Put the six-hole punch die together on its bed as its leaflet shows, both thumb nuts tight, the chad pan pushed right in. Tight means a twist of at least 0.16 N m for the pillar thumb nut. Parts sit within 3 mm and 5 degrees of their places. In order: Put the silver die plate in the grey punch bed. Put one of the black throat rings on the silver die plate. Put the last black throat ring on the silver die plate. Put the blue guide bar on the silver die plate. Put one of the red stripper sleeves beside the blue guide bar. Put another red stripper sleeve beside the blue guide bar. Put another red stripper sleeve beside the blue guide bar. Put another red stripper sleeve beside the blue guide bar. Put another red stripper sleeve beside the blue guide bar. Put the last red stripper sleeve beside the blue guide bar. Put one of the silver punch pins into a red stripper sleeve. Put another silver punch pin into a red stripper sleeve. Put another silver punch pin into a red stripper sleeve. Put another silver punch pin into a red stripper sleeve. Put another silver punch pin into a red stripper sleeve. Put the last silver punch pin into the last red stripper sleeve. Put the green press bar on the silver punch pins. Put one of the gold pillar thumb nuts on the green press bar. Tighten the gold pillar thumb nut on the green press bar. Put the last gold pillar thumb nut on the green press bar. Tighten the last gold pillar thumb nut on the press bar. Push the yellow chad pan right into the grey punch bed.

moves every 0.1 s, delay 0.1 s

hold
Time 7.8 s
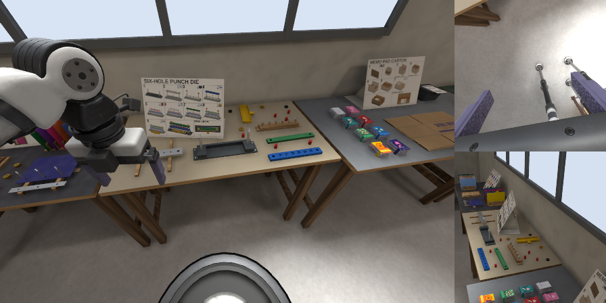C545 R449578308500600500600500503110e420542225

Re496506503
Re490517509
Re488522513
Re490519511
hold
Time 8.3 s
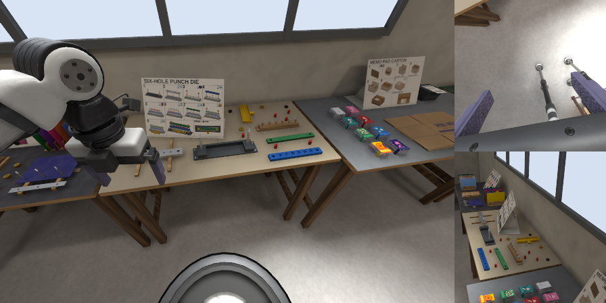C545 R449578308500600500600500503110e417548228

hold
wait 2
B501499500
B504496501
B509491502
B513486503
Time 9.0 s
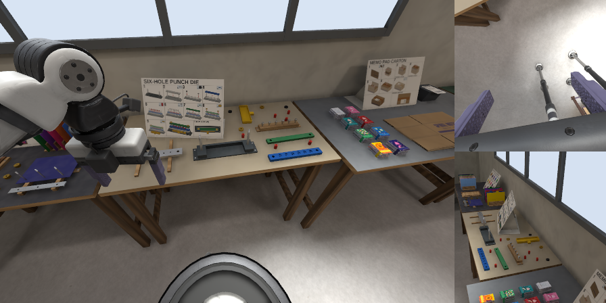C545 R449578309500600500600500503110e416551230

B517481504
B521477506
B525473507
B529470507
B532467507
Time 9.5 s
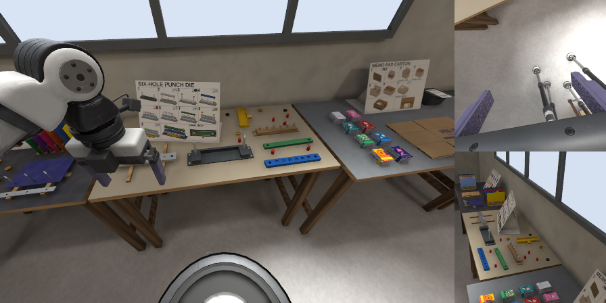C545 R452578306500600501600500503110e420550227

B534464508
B537461509
B539459510
B540457510
B541456510
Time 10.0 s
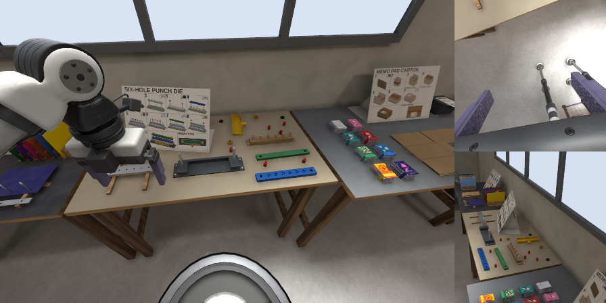C544 R450576306500600500600500503110e417548227

B542456510
B542456510
B541457510
B540457510
B539459510
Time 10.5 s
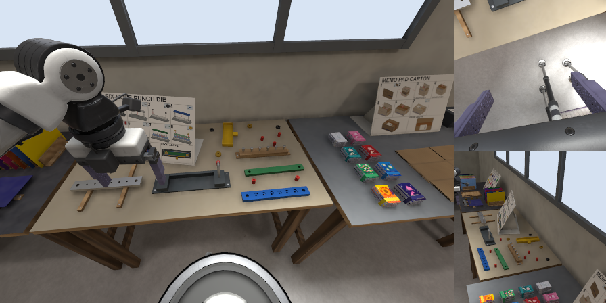C544 R450580305500600500600500503110e417552226

B538460509
B536463509
B533465508
B530468507
B526472506
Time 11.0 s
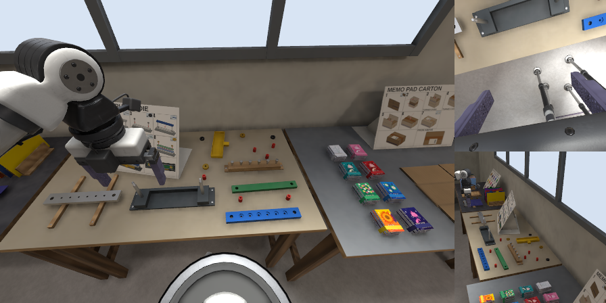C545 R450579305500600500600500504110e418551226

B523476506
B519480505
B515484504
B510489503
B506493502
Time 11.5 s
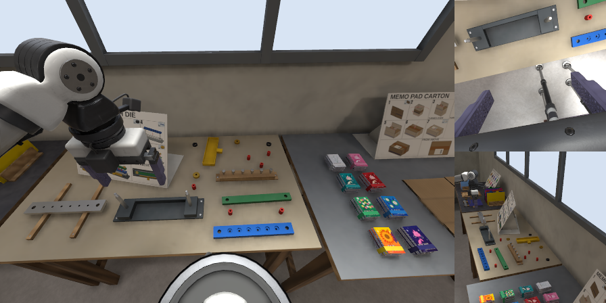C545 R450577307500600500600500503110e417549228

hold
hold
hold
hold
hold
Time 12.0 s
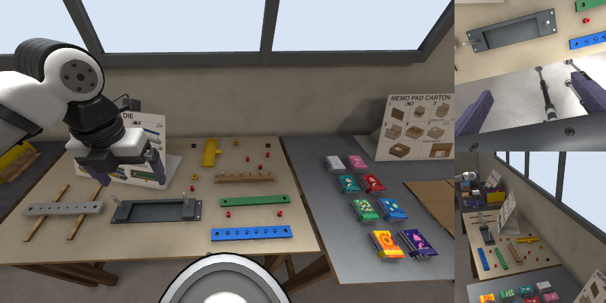C545 R453577307500600500600500503110e420550228

R495503501500498500460
R488507502500494500460
R478513504500490500460
R470518506500486500500e501505491
R464522508500484500460e506493487
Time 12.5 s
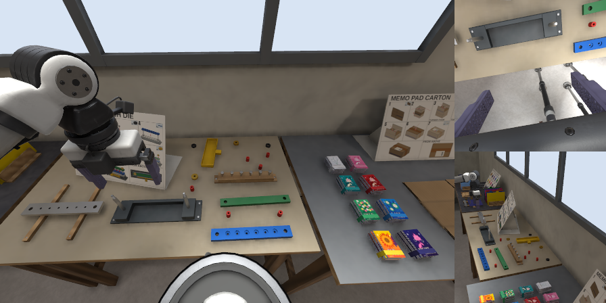C545 R448580308500600500599500511107e419552227

R461524508500482500500e506492489
R460524508500481500500e501501494
R459524509501482500500e498507499
R459524509501482501500
R459524508500481501500
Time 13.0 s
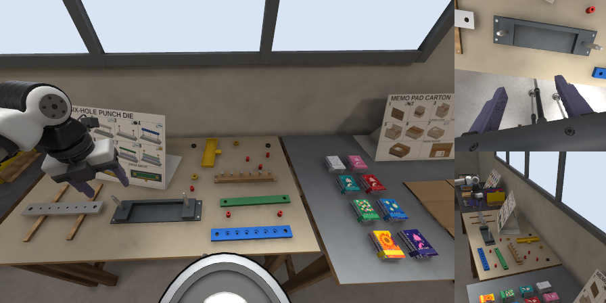C545 R427593312501600500591499542067e420552223

R460524509500481501500
R460525509500482501500
R459525509500482500500
R459524509500481500500
R460524509500481501500
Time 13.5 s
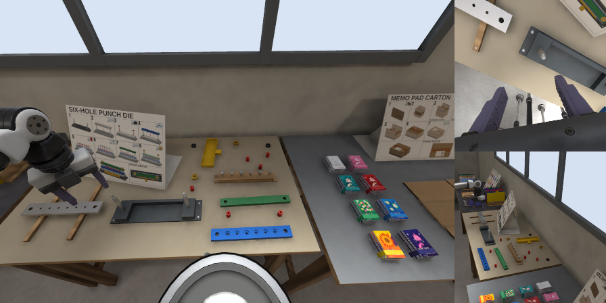C545 R405606316500600500572500570067e418557227

R460524509501481501500
R459524509501482501500
R459525510500482501500
R459525510500481501500
R460524510500481500500
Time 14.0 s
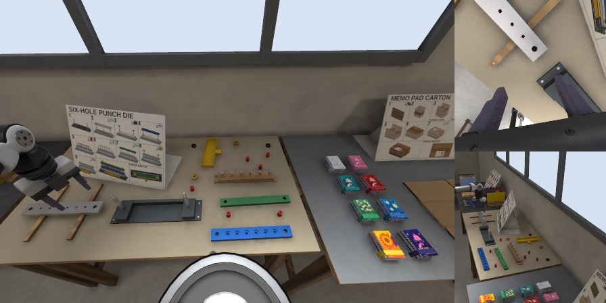C545 R384619320500600500544500590067e415563236

R459524509500482500500
R460524509500482501500
R463523509500483501500
R466521508501484501500
R472520507501487501500
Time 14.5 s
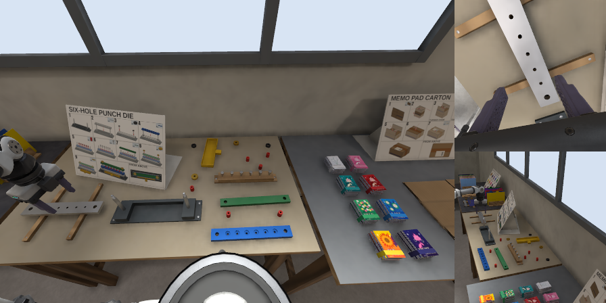C545 R362631325500600500512500599067e413571250

R479518505500491501500
R489514504500495501500
R495510502
R499505501
R500502501500500500500
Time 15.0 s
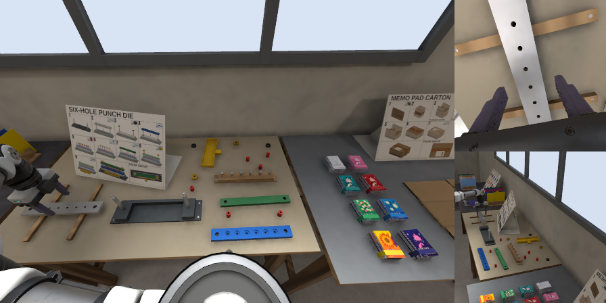C545 R353640326500600500497500600067e413576259

hold
hold
R500504499
R499509498501499500500
R499514498
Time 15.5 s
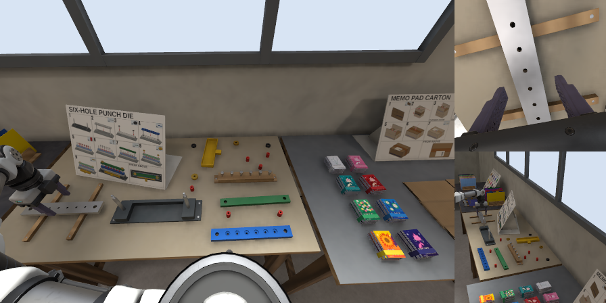C545 R353641327500600500497500600067e413577259

R499515499
R499513500
R500509500
R500504500
hold
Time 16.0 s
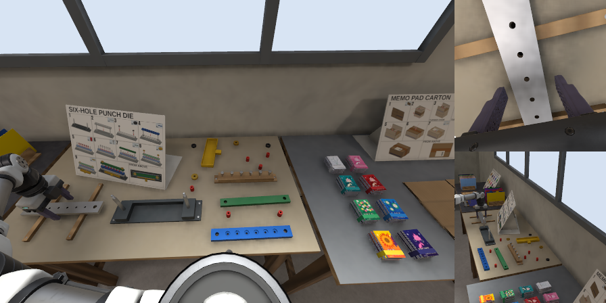C545 R353647326500600501496499600067e413581259

R500500500500500500460
R500500501500500500460
R500500501500500500460
hold
R500500500500500500460
R500500500500500500460
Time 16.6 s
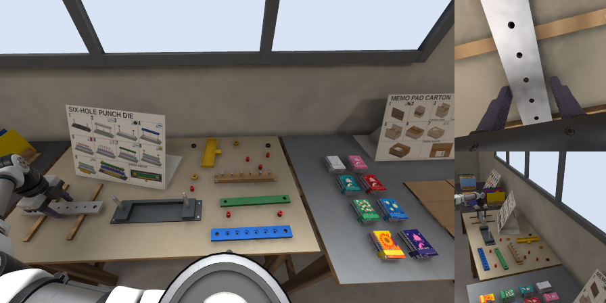C545 R353648326500600501496499600048e413581259

R500500500500500500490
R500500500500500500490
R500500500500500500490
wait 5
R500493500
R500486500
R502473500
R506462500
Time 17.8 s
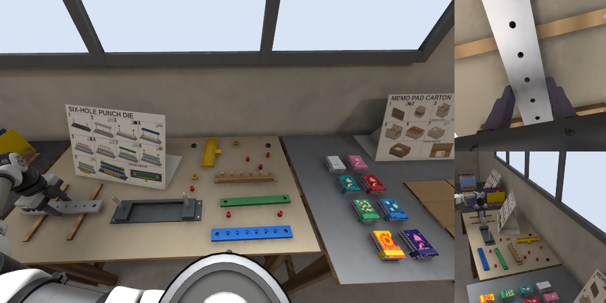C546 R348649326500600500497500600044e408584259

R516453500
R526453499
R533455499
R536458499
R541464499
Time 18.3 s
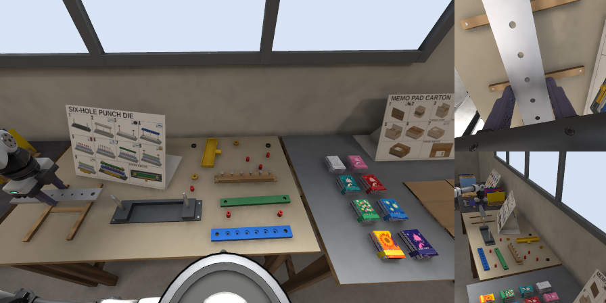C545 R360628326499600501496499600044e408572250

R546471499
R549480499
R552486499
R553492499
R554493500
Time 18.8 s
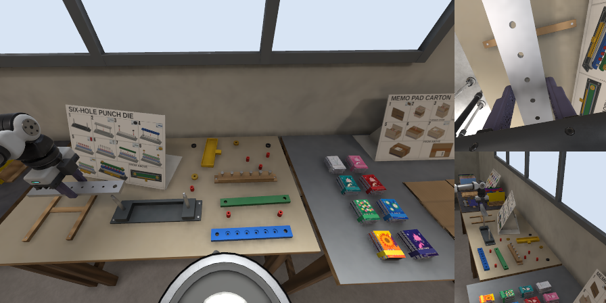C546 R385618326499600500496499600044e410563239

R553494500
R553494500
R553494499
R554494499
R552494499
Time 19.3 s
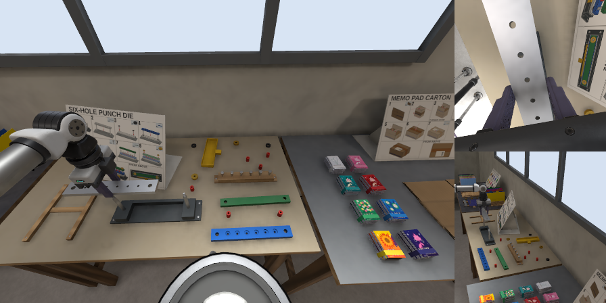C546 R412616325499600500496500600044e411559235

R548496500
R540500500
R531504500
R518508500
R508509500
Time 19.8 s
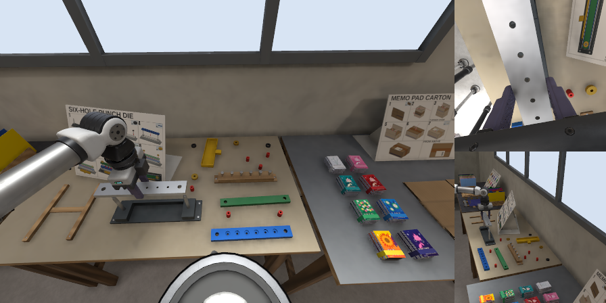C545 R438614325499600501496499600044e417553237

R502507500
R501503500
R500500500
hold
hold
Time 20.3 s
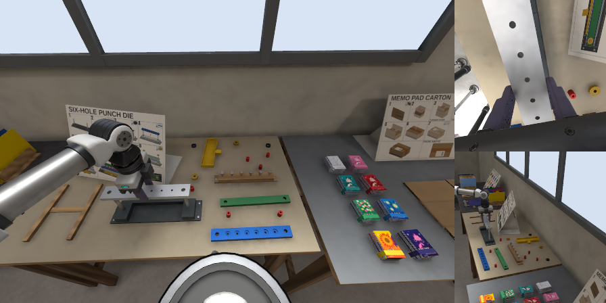C545 R439618325500600501496499600044e416555238

R500496500
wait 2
R500500500
R499505499
R499509499
R500510499
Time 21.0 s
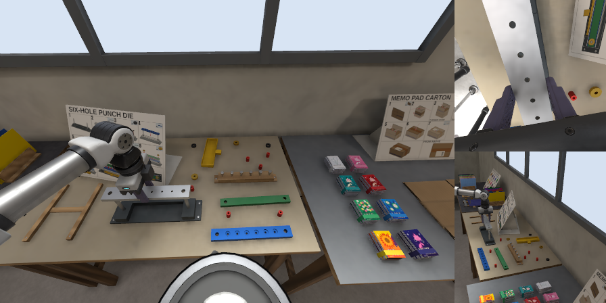C545 R439621325500600501496499600044e416556238

R500512500499501500500
R500514500
R501520500500500500500
R501525500501500499500
R501526500
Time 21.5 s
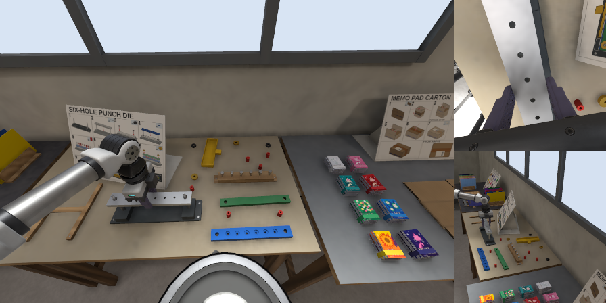C545 R439631325500600500496500600044e415560239

R501523500
R500516500
R500510500
R500506500
R501503500
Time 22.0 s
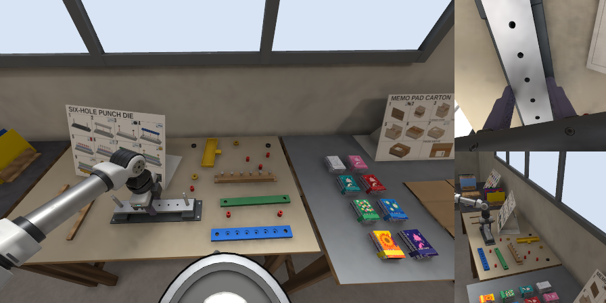C545 R439642325500600500496500600044e414566240

R500500500
hold
R500497500
hold
R500500500500500501514
hold
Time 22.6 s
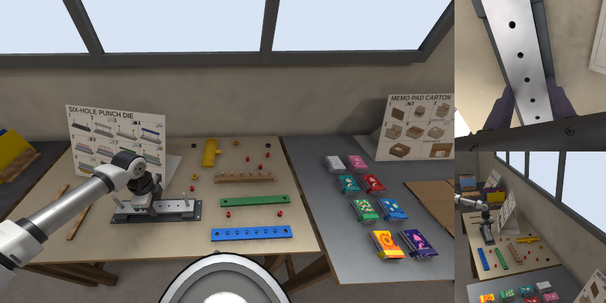C545 R434648325500600500497500600044e408571240

hold
hold
R500499499
R500494499
R501487501500500500492
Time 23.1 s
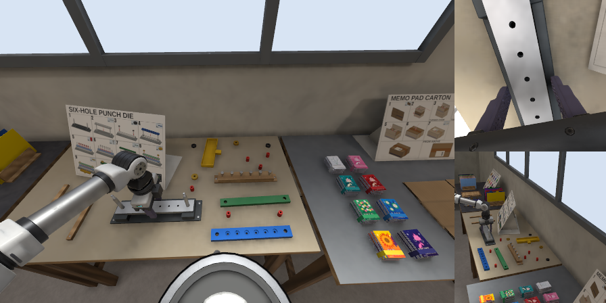C545 R439643326500600500496500600058e414567240

R507482506
R514481514
R523487525500500501500
R530495535500500502500
R532500541500500502500
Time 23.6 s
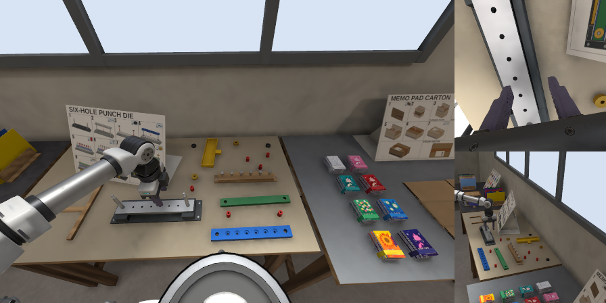C545 R446635334499600501497499600050e414563248

R530501543500500502500
R526502545500500502500
R522504546500500502500
R519505548500500502500
R516504550501500502500
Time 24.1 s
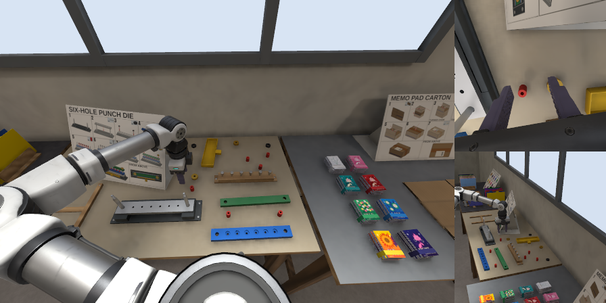C545 R460637357495600500496500600050e418563277

R512504551501500502500
R508504551501500502500
R504504552500500502500
R500504553500501502500
R496505553501501502500
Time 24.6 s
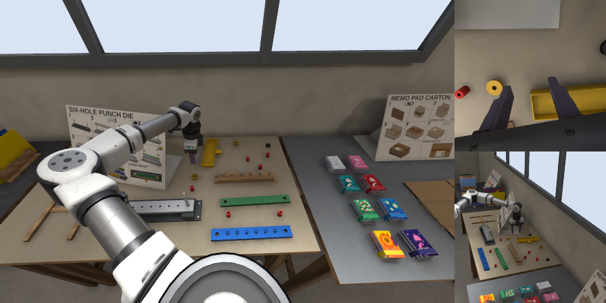C545 R465638385492600499496500600050e431567302

R493504552
R490503548501500501500
R489503543
R490505535
R491507526
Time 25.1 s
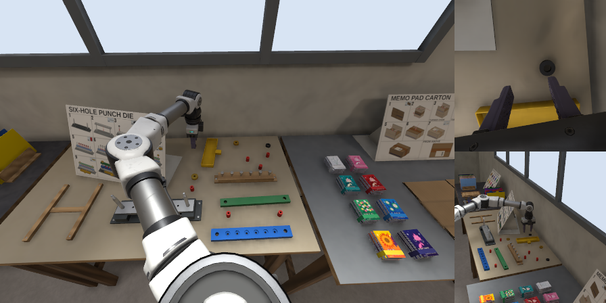C545 R462640410491600500497500600050e448572320

R493508515
R496508506
R498504502
hold
hold
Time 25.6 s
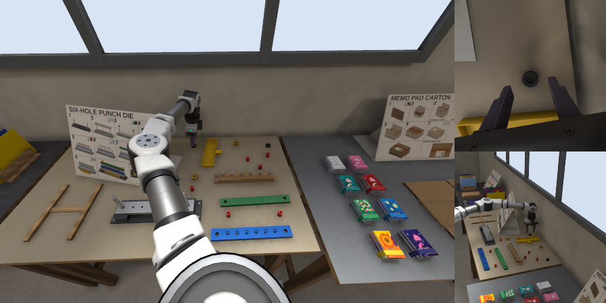C545 R460643415490600500497499600050e456576326

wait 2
R499505500
R498510500
R498514500
R499515500
R499513500
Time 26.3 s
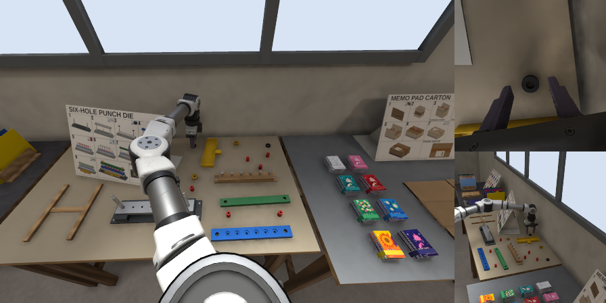C545 R459648415490600500497499600050e456578326

R500508500
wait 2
R500500500500500500460
R500500500500500500460
R500500500500500500460
hold
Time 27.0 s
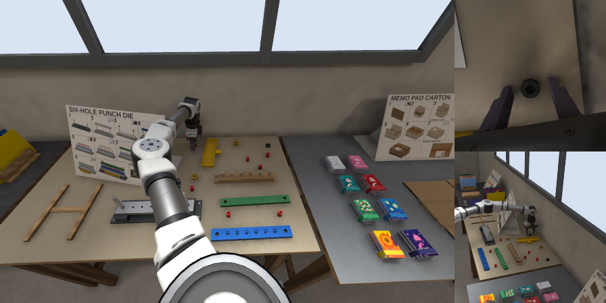C545 R459651415490600500497499600050e456580326

R500500500500500500460
R500500500500500500469
hold
hold
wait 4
R500493500
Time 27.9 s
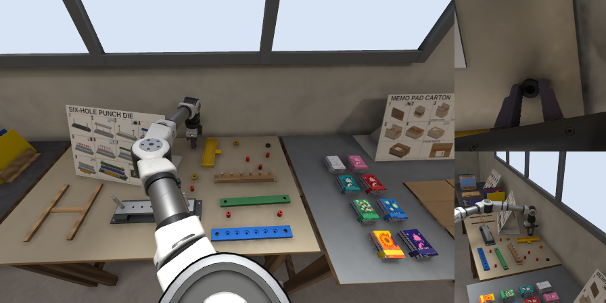C545 R459651415490600501497499600024e456580326

R500485498
R503479488
R505478474
R507481460
R508484450
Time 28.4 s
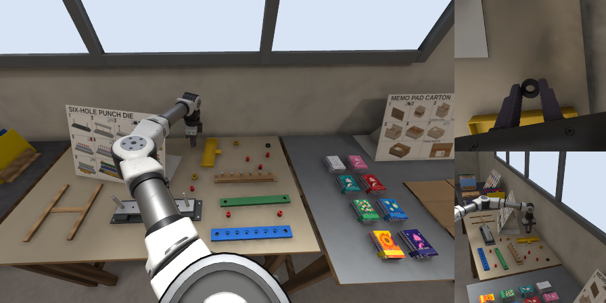C545 R461642408490599501497499600024e449574321

R507486446
R504486445
R499486445
R495485446
R491484446e475488456
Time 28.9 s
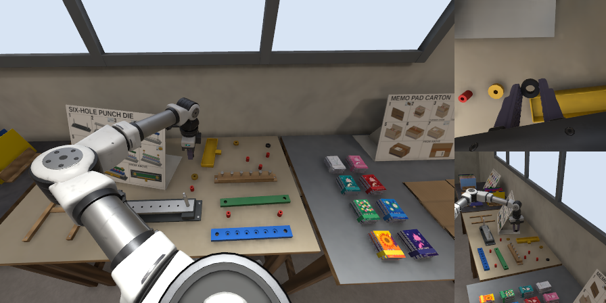C545 R462635380489599501497498600024e431564301

R487484448
R481484450
R476483452
R471483455
R467484458
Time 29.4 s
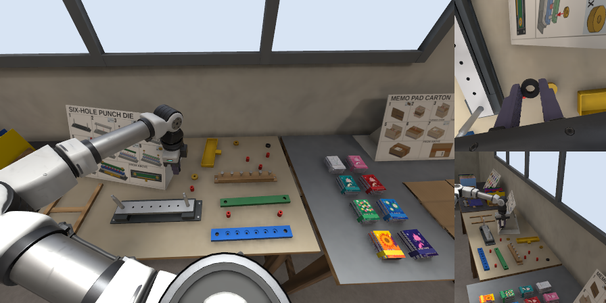C545 R453626353489599501497499600024e419557276

R463484462
R459485465
R456485469
R454486472
R454487476
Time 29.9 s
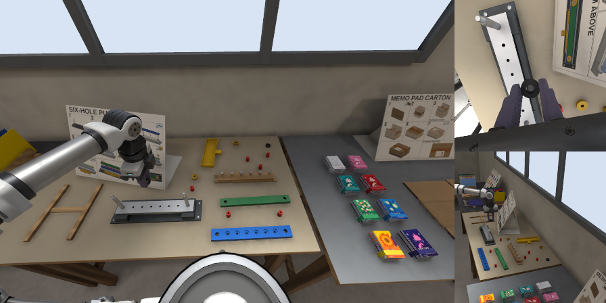C545 R432618335490599501497499600024e416553249

R455488479
R459492483
R467498487
R480506493
R491512497
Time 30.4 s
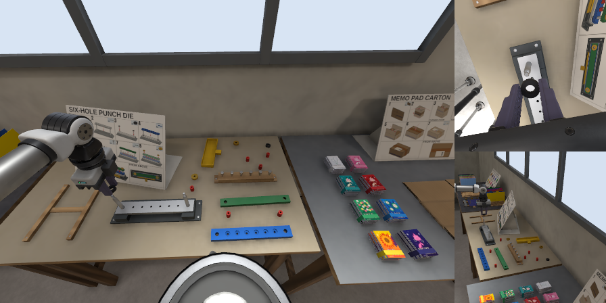C545 R411614325490599500497500600024e417554235

R497511499
R499507500
hold
hold
hold
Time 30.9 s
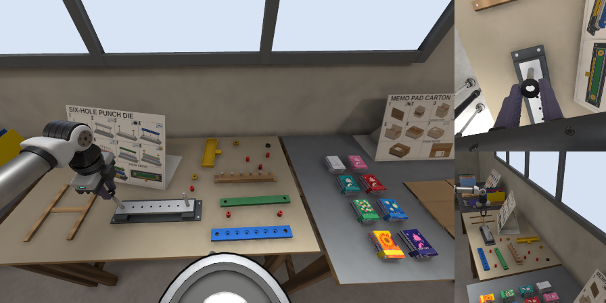C545 R410618325489599500497500600024e417556234

R500504499
R499508499
R499512499500499501500
R500513500
R501514500
R500515501
